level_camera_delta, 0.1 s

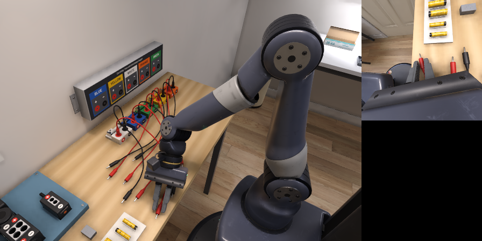R -18 610 329, -15 79 -59, -97 0 25, 15. Base. Camera 625, 4 66 75, 100 -7 0

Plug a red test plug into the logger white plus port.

R500500500500500500485 B500500500
